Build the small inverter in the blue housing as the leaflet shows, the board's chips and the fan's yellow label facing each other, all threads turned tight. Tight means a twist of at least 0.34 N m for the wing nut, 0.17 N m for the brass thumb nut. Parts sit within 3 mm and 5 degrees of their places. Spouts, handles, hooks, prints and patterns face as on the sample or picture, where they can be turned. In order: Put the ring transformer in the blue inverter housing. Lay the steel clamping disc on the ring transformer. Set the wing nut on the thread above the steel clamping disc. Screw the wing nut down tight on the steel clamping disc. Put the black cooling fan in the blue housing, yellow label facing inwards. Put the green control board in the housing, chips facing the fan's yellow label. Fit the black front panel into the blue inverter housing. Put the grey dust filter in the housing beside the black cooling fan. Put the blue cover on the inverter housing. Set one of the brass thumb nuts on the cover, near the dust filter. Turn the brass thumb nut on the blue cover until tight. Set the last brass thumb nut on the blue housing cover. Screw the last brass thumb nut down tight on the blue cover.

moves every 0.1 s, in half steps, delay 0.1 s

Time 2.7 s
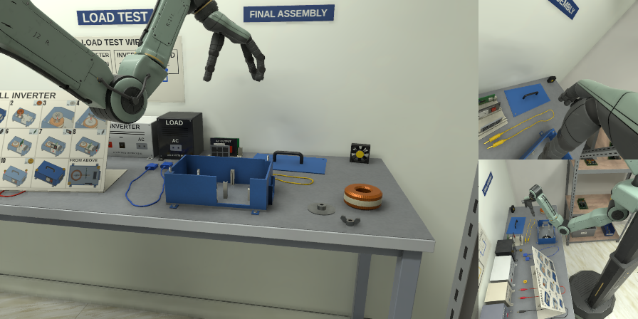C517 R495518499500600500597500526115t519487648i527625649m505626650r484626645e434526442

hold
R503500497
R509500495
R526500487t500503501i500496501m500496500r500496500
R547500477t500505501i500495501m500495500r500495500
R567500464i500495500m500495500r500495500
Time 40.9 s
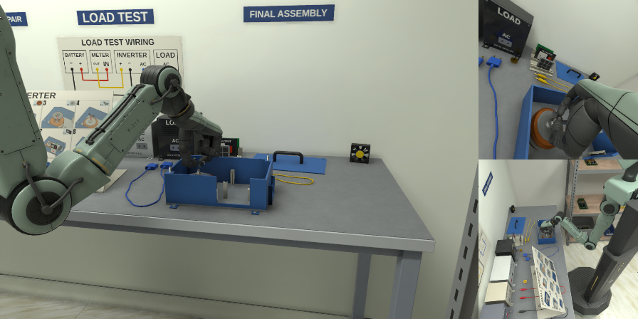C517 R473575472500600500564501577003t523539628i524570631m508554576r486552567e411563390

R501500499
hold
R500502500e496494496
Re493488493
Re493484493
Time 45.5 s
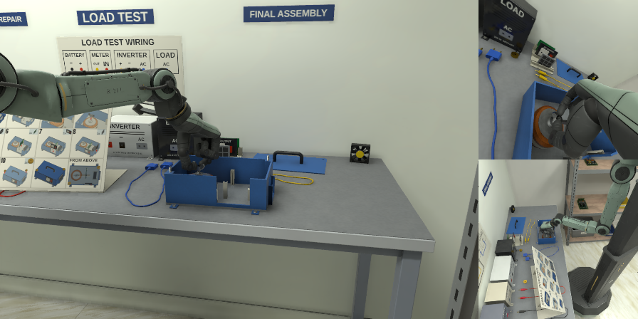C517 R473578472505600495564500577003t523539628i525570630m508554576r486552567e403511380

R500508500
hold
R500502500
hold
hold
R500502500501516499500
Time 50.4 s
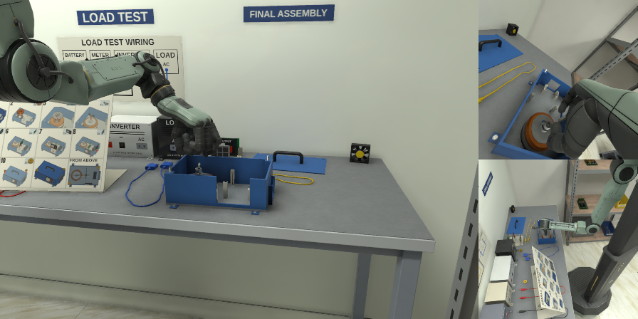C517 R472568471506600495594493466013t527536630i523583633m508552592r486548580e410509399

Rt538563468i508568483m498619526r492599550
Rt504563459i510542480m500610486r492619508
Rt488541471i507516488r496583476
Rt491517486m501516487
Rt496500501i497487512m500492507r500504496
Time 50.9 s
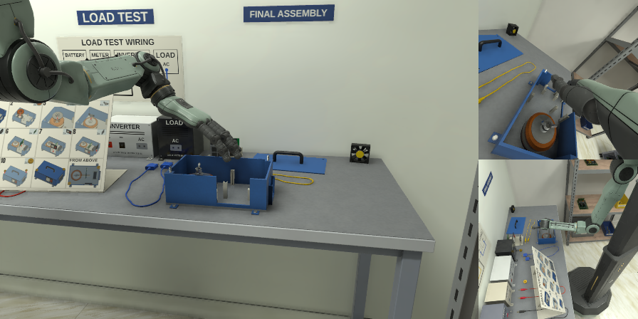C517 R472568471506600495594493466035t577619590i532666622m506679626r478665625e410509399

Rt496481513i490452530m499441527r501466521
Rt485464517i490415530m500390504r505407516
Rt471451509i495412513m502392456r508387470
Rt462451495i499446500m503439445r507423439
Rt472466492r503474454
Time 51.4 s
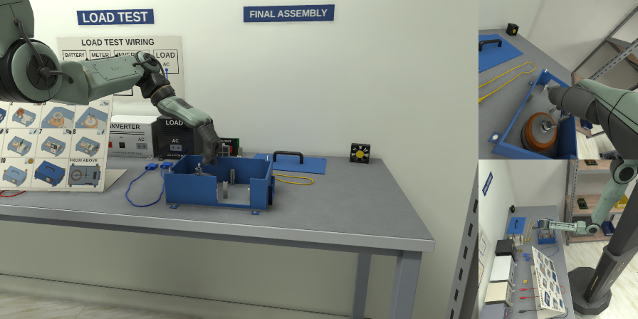C517 R472568471506600495594493466000t556588605i522583654m506568628r483574631e410509399

Rt484482497i500495499m501497490r501497484
Rt493496497m500500494r500500493
R504500499501500501500t498499497i501494498m500500495
R518500500505500506500
R530504497507500507500
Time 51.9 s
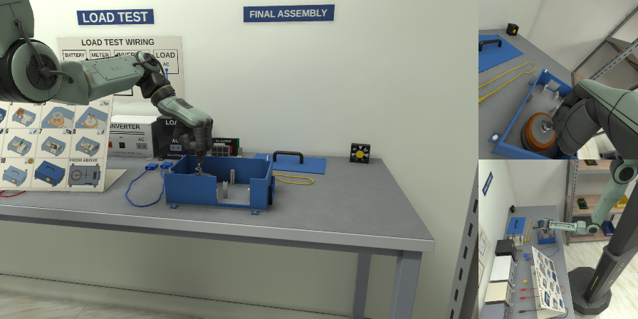C517 R472568471505600496594494466000t528553598i523560650m508553590r486548581e410509399

R524520494505500506500i500499500
R513530491504500504500i500499500
R503524492i500499500
R498514491
R491510484
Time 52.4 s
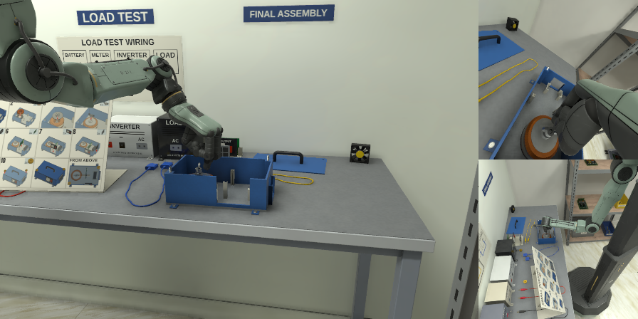C517 R477573470500600500594500466000t528553596i523558649m508552590r486548580e411509398

R483508478
R468504483
R455500495
R455500516
R466502534
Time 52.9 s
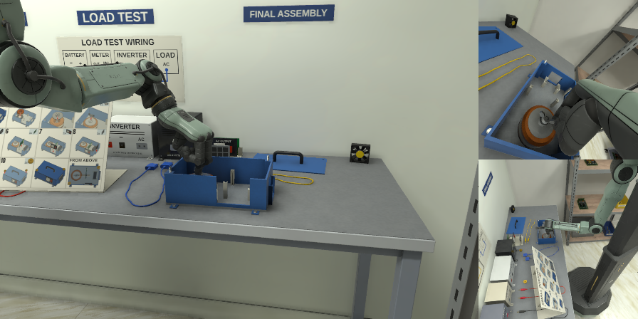C517 R471575466500600500594500466000t528553596i523559649m508552590r486548580e408510393

R490500546
R513500547
R535500536
R549500518i500499500
R549500491
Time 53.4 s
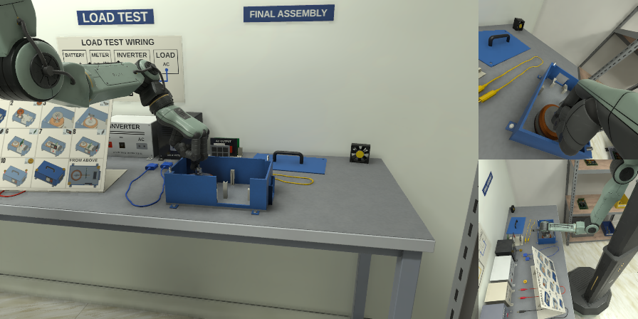C517 R470575476500600500594500466000t528553596i523556649m508552590r486548580e411508402

R537500467
R517500453
R493500450
R470500460i499504501
R456500478i499504502
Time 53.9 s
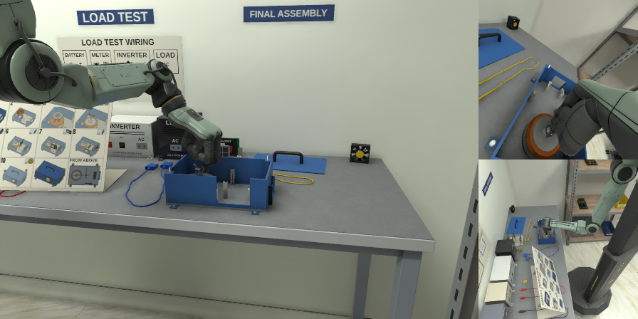C517 R476575469500600500594500466000t528553596i524555648m508552590r486548580e410509397

R453502502
R459502526i500501500
R478502544i501497499
R502500550
R525500542i500498499
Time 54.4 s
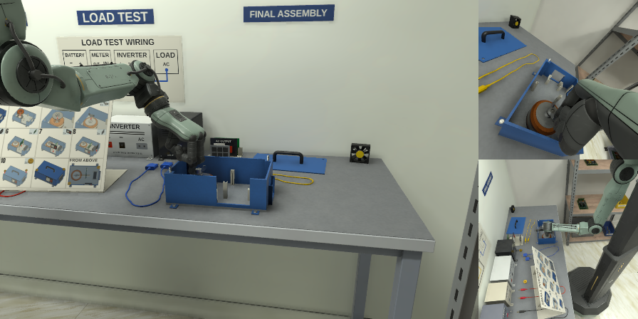C517 R467575471501600500594499466000t528553596i523560650m508552590r486548580e408509396

R542498529i500499500
R550500501
R544500477
R526500458
R506500449
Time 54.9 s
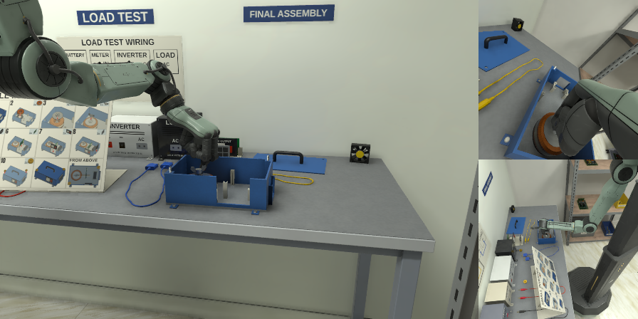C517 R476576475500600500594500466000t528553596i524555648m508552590r486548580e412508402

R478500455i499503501
R461500468
R452502492i499502501
R455502516i500501500
R470502535i500498499
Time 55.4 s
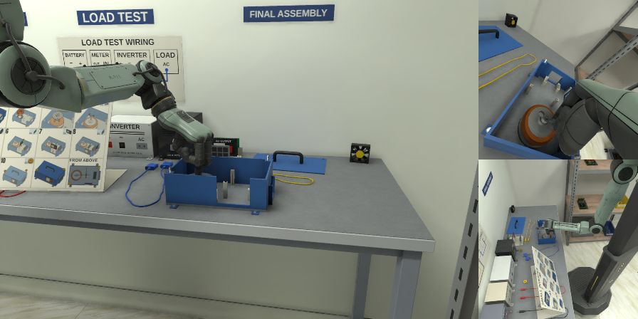C517 R470575466500600500594500466000t528553596i523561650m508552590r486548580e408510393

R489502548
R514500549
R536498537
R547498514
R549500488
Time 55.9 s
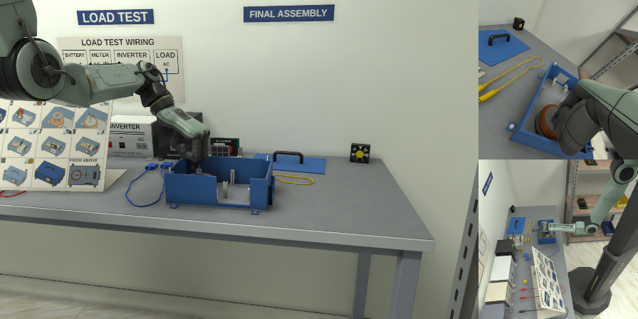C517 R470576476500600500594500466000t528552597i523556648m508552590r486548580e411508402

R536500465t500501500
R515500454
R488500454i499504501
R471500462
R464502478i499505502
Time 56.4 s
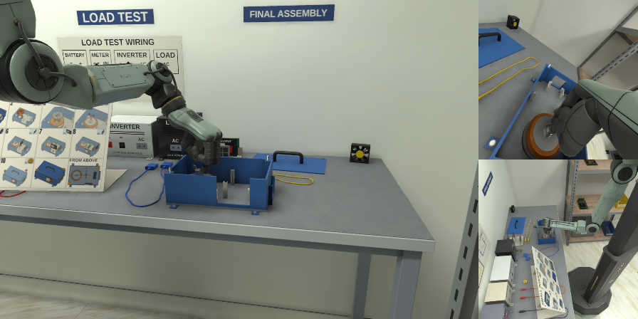C517 R476576469500600500594500466000t527552597i523556648m508552589r486548580e410509397

R465502494
R474500504
R483502505i500499500
R490502504
Ri500497499
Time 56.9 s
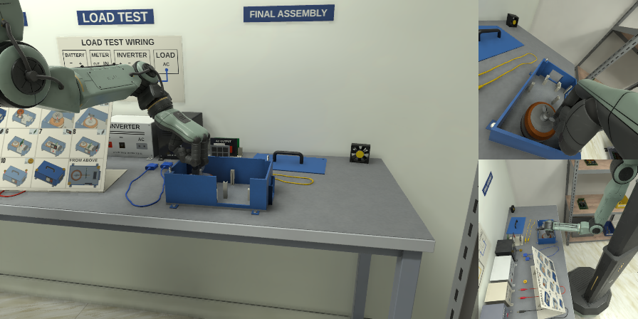C517 R469576467500600500594500466000t528553597i522562650m508552589r486548580e408510393

Ri500498499
hold
R499496501i500498499
R499490501i501496499
R500478500i501495499
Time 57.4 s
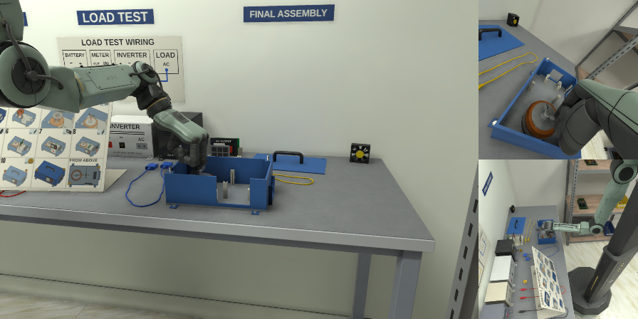C517 R468576467500600500594500466000t528553597i522563650m508552590r486548580e408510393

R500458500i501494498
R500446500
R500456500i501495498
R500474500i500499500
R501488501i500501501
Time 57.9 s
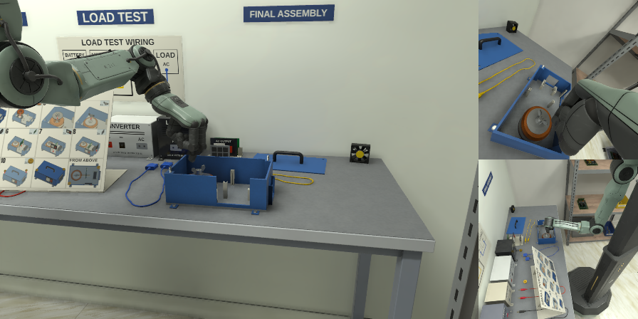C517 R468566467500600500594500466000t528553597i523557648m508552589r486548580e408510393

Ri500501500
hold
hold
Ri500503501
Rt500502508i498514504
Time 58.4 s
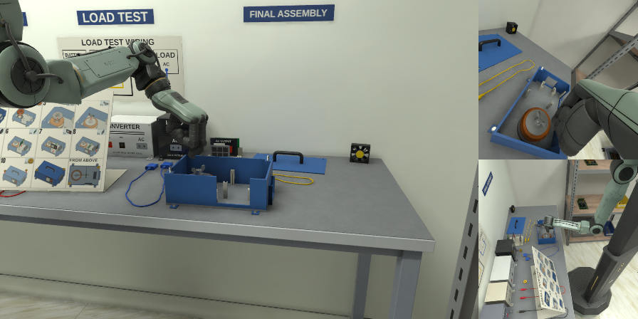C517 R468564467500600500594500466000t527552597i524556648m508552589r486548580e408510393

Rt497490536i496534505
Rt494460551i496548503
Rt493438538i498553496
Ri500538494
Rt498472498i500520495
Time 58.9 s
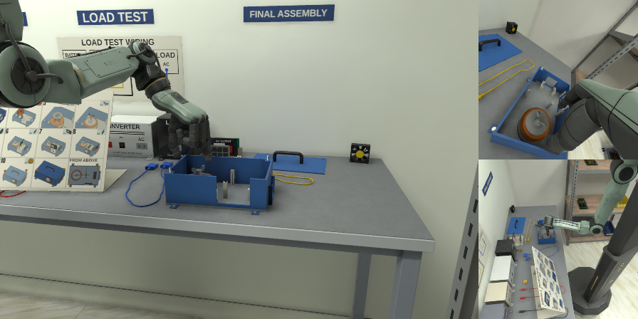C517 R469564467500600500594500466059t521504651i520612652m508552590r486548580e408510393

Rt500490497
hold
Rt500498500
hold
hold
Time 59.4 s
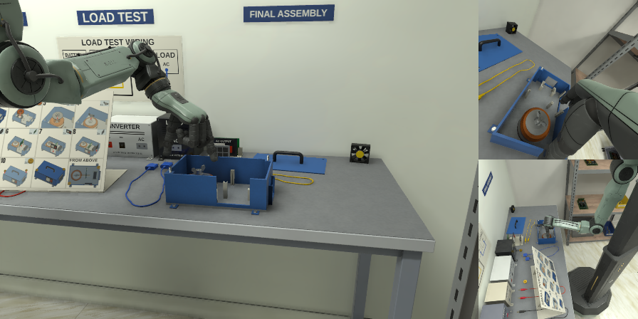C517 R469564467500600500594500466081t520487647i520621650m508552589r486548580e408510393

hold
hold
R500500500500484500500t500508501i500497500
R500500500500464500500t500511501i500494500
R500498500500446500500t500512501i500492500
R499500499500434500500t500511500i500493499
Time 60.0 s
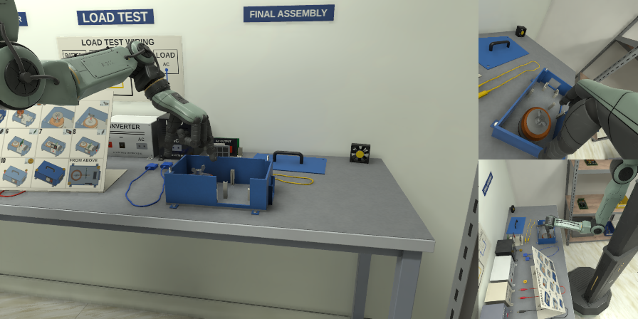C517 R469564467500600500598500479070t520495649i520616651m508552589r486548580e407510389

R501500499501432499500t500510500i500493499
R500500500501436499500t500511500i500492500
R500500500501440499500t500511500i500490500
R501500501503444500500t500510500i500489500
R501498501503450500500t500509500i500489500
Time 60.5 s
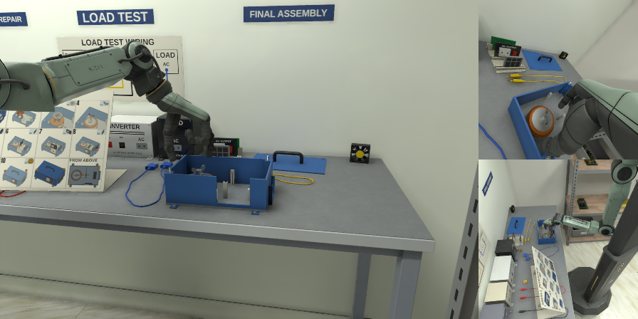C517 R469564467500600499592500539047t520512649i520602650m508552589r486548580e401510376

R500498500500452500500t500509500i500490500
R500500500500452500500t500509500i500490500
R500500500501452501500t499509500i500490500
R500500500500452500500t500509500i500495500
R501500501500454500500t500503500i500495500
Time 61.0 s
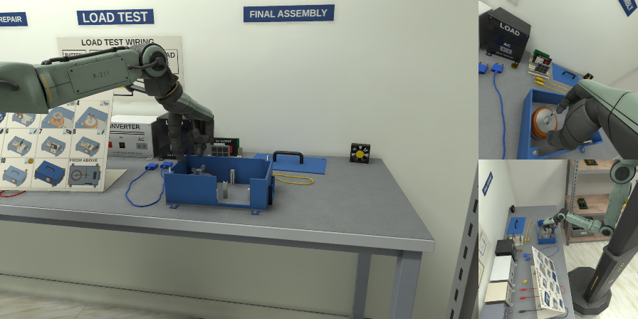C517 R468564467500600500563500577024t520526649i520586650m508552589r486548580e398510375

R500500500500460500500t500504500i500496500
R500500500500472500500t500502499i500495499r500500499
R500500500500484500500t500508498i501492498m500500497r500500497
Rt500501500i500498500m500501500r501500500
Rt500504499i500496499m500500499r500500499
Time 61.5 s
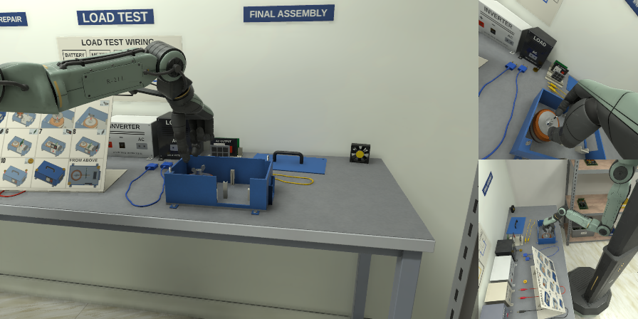C517 R469564468501600500536500593012t520534648i521578649m508552588r486548579e400511378

Rt501508498i501493498m500500497r500500497
Rt500498501i500503501m500500502r500500501
R501502501500498500500i499506502m500500503
R504506504500496500500
R509512510500490500500
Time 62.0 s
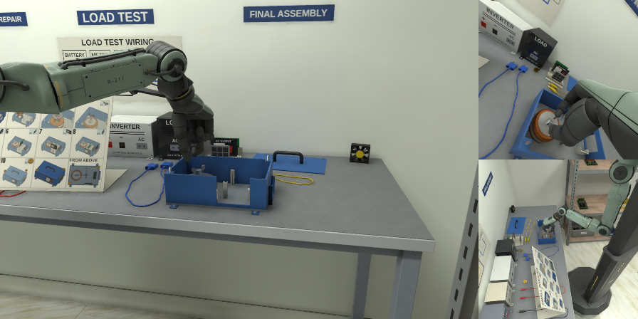C517 R469564468501600500535500594011t520535648i521578650m508552589r487548579e400511378

R515520519500480500500t500499500
R519524524500470500500
R515518516500466500500
R508512509501468501500
R501512501501476501500
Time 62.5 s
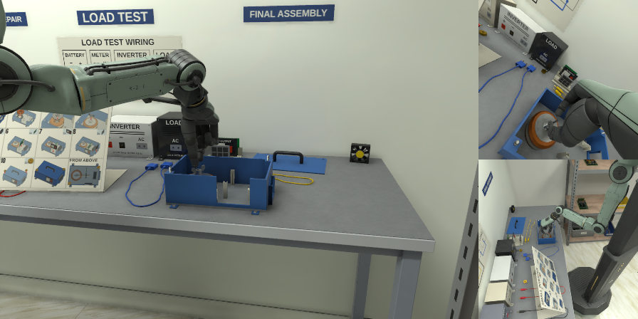C517 R472569472501600500514500599014t519533649i520580650m508552590r487548579e408510385

R499516499500486500500
R500522500
R500524500
R500520500
R500512500500500500500
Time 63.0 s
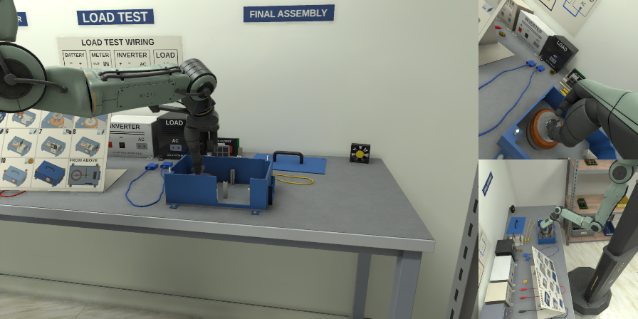C517 R473574472500600500501500600014t519533649i520580650m508552590r487548579e411510388

R500506500
hold
hold
Rt500503500i500497500
Rt500506500i500494500
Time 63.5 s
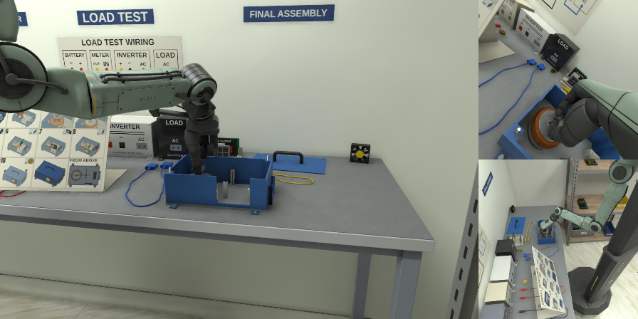C517 R473576473500600500501500600014t519533649i520580650m508552590r487548579e411510388

Ri501494500
Rt500505500i501494500
Rt500500499i501494500
Ri500494500
Rt500505499i500496499
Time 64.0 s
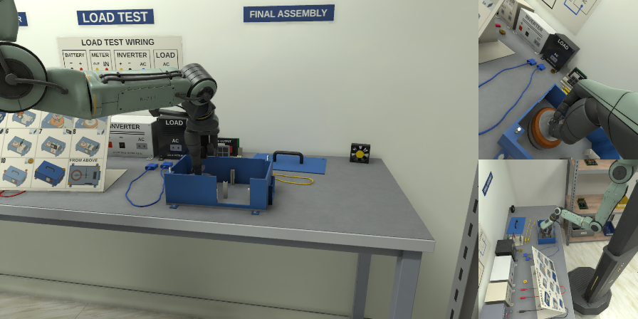C517 R473576473500600500501500600005t519537649i521571651m508552590r487548579e411510388

Rt501513497i502490496m500500497r500500498
Rt502520494i503484493m500499496r500500496
Rt502521494i503482493
Rm500500496r500500496
Rt503519494m500500496r500500497
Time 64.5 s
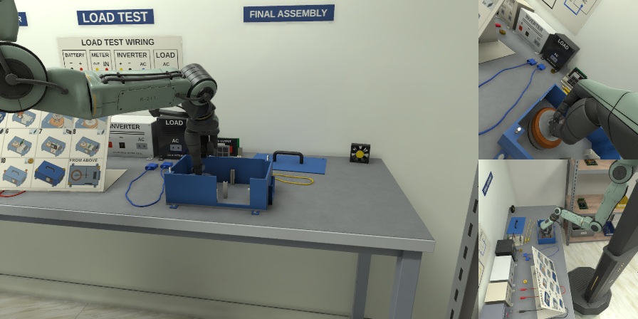C517 R473576473500600500501500600002t518540648i521570650m508552586r487548576e411510388

Rt504519494m500500496r500500497
Rm500500496r500501497
hold
R500500500500502500500m500500496r500501497
R500500500500516500500
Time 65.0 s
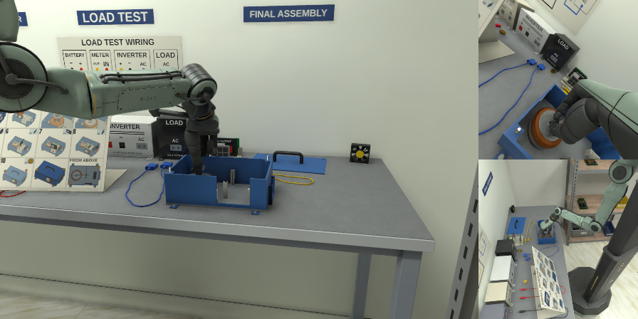C517 R473576473500600500501500600002t518540648i521570650m508552580r487549571e411510388

R500498500500532500500t503513496i502488496m500501497r500501497
R499498499500542500500t504511497i502490497
R499500499500548500500t503509498i501492498m500502498r499502499
R500500500501550499500t504512497i501489497
R500500500501550499500t505514496i502487495
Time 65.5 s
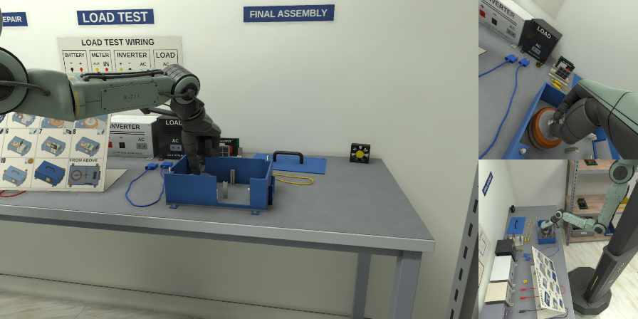C517 R473576472500600500536500593004t518539649i522570650m508554576r486551568e406511384

R499500499499548499500t505515496i502486495
R499500499500546500500t505517495i502485494
R500500500500544500500t506518494i503483493
R500500500500546500500t506519494i503482493
R500498500500548500500
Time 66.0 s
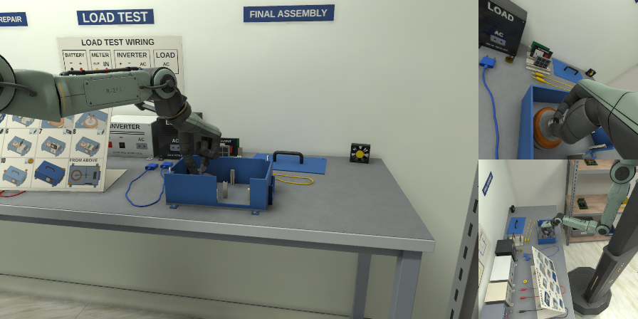C517 R473576472500600500573500568003t518540648i522570650m508554575r486552568e402511380

R500498500500548500500
R500500500500548500500
R499500499500552500500
R499498499500558500500
R500500500500560500500
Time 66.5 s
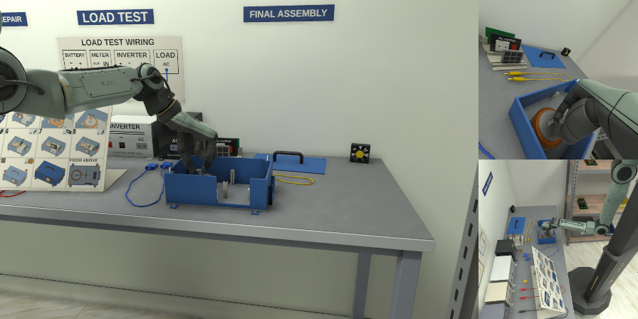C517 R473576472500600501597500526003t518540648i521570650m508554575r486552568e404511383

R500500500499560501500
R499498499499562501500
R499500499499562501500t509519494
R499500499499560501500
R499498499499558501500
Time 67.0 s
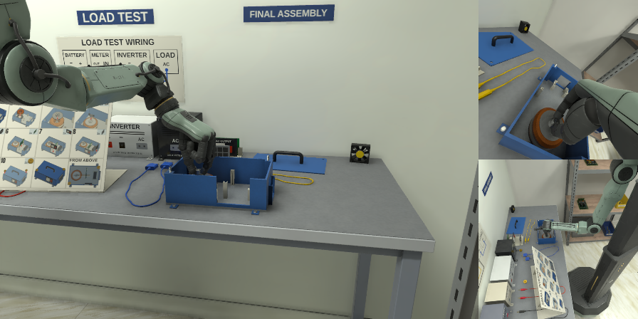C517 R473576472500600501595500468003t515540648i522570650m508554575r486552568e409509396

R499498499499546501500
R497498497499530501500t513519494i502483494
R499498499500522500500
R499498499500520500500
R499498499500520500500
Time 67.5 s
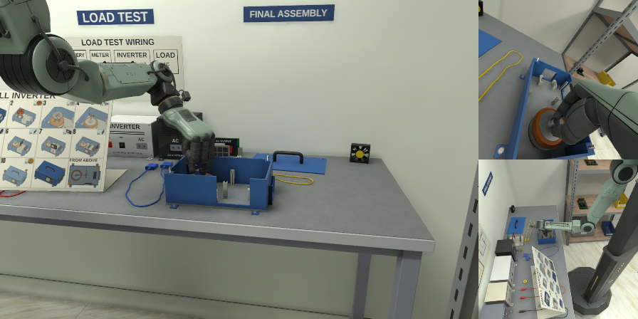C517 R473576472501600500579500439003t515540648i522570650m508554575r486552568e414507407

R499498499499520501500t513520494
R497498500499530501500
R497500500500544500500
R497500500501542501500
R499498499500530503500
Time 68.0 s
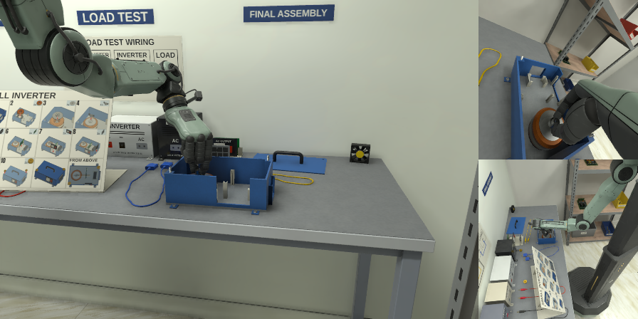C517 R472576472501600500558500419003t515540648i522570650m508554575r486552568e417504415

R497498500499522501500t514520494
R497498500500520500500
R497498500501518501500
R497500500500518500500
R497500500500530500500
